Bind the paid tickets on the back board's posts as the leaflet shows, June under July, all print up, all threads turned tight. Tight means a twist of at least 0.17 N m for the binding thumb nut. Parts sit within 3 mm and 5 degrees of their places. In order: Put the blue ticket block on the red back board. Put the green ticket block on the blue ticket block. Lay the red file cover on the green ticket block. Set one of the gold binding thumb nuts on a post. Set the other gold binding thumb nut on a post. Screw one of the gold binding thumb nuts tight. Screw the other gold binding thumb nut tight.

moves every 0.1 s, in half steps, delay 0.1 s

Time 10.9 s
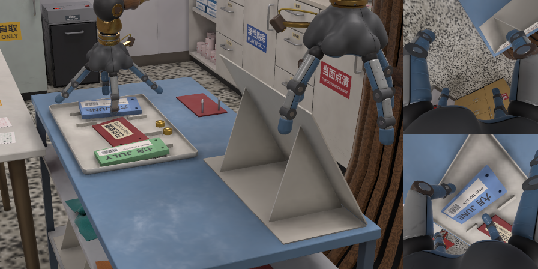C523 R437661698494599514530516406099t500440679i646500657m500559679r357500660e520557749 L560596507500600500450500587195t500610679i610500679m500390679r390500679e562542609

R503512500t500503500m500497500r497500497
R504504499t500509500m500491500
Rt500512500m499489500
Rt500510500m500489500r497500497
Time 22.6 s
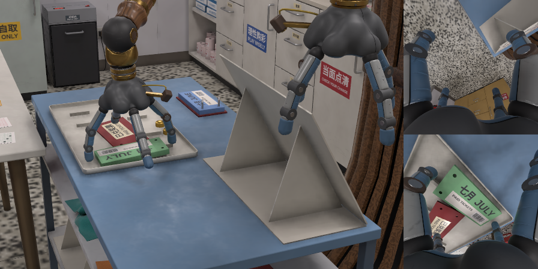C523 R460663622506600503407506463190t500395679i646500657m500605679r354500658e502539697 L560596506500600500450500587195t500610679i610500679m500390679r390500679e562542609

Rt500508500m500492500
Rt500511500m500488500
Rt500509500m500487501
R504500502t500506500m500494501
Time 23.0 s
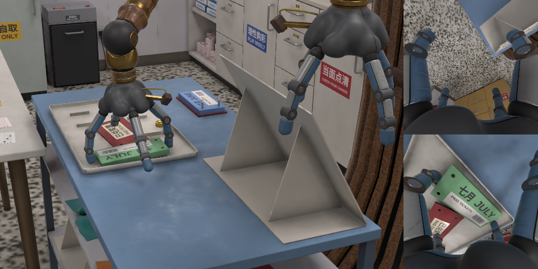C523 R460664622505600502407505463170t500407679i646500657m500596678r354500658e502539697 L560596506500600500450500587195t500610679i610500679m500390679r390500679e562542609

Rt500493500
Rt500501502i498500502m500486502r503500502
Rt500512502i494500505m500472502r507500506
Rt500521502i491500508m500463501r508500506
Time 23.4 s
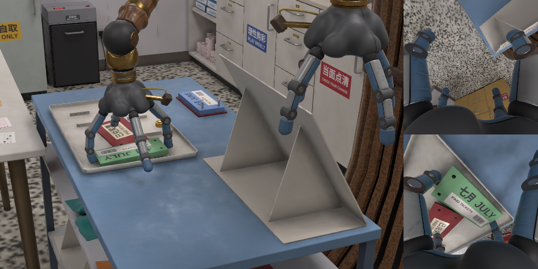C523 R459664622504600502407505463165t500406680i644500660m500591679r357500660e502539697 L560596506500600500450500587195t500610679i610500679m500390679r390500679e562542609

Ri492500506r508500506
R506496503t500522500i492500506m500463499r508500506
R506476503t500523500i492500506r508500505
R506452506501502499500t500522501i492500505m500465499r508500505e481478515
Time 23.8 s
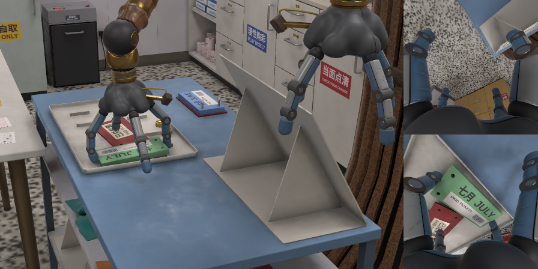C523 R460663622505600502407505463163t500407680i633500668m500590679r368500668e502539699 L560596506500600500450500587195t500610679i610500679m500390679r390500679e562542609

R514438529501512499500t500519501i492500505m500469499r508500505e471474553
R524436554501522499500t500516501m500473500r508500505
R534454581501534501500t500514501i494500503m500477500r509500505
R543480603501546501500t500512501i495500503m500481501r508500504
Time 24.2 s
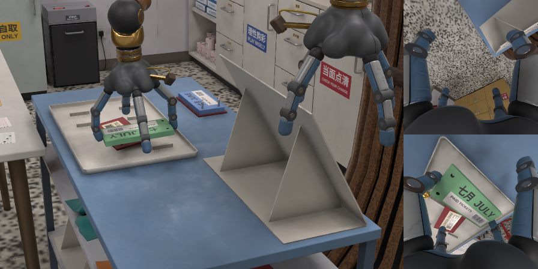C523 R464651632504600502402504478164t500406679i625500673m500589679r378500674e496535719 L560596506500600500450500587195t500610679i610500679m500390679r390500679e562542609

R550500613503550500500t500510501i495500502m500484501r506500503e520524616
R551502614503552500500i496500502r504500502e529520614
R553502613503552500500t500517502m500477501r501500500e539522613
R553502613503552500500t500525501i497500501m500467499e550524610
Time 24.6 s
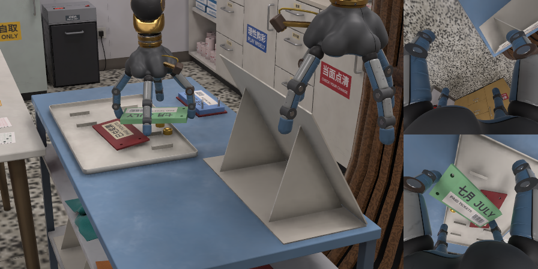C523 R475651657503600501402502517164t500405679i619500676m500589679r384500677e503540748 L560596507500600500450500587195t500610679i610500679m500390679r390500679e562542609

R551502611503550500500m500466499e557522606
R553500613501550501500t500524501i497500501r501500500e566520603
R551500611503550503500m500465499e572516598
R549500609503550500500r501500501e575512589
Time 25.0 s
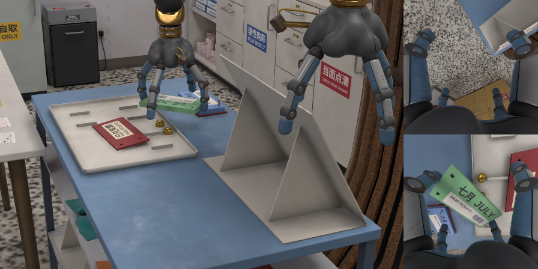C523 R486651681501600501416500554164t500406679i616500677m500589679r384500676e519545773 L560596507500600500450500587195t500610679i610500679m500390679r390500679e562542609

R549502606503548500500e580508584
R549502606501548501500e586504581
R549500603501548501500e588500577
R547500601501546501500e581492570
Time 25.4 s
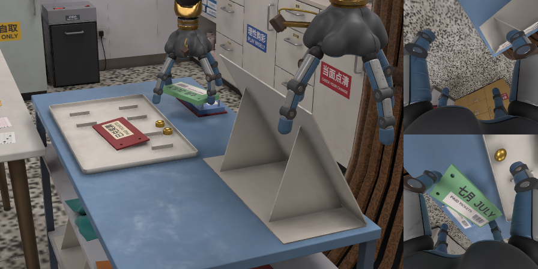C523 R497652704500600500441500581163t500406679i616500677m500589679r384500677e540545792 L560596507500600500450500587195t500610679i610500679m500390679r390500679e562542609

R541500583503538500500e546474556
R527500557501526499500e515470536
R514500529501514499500e505484517
R505498511e501496504
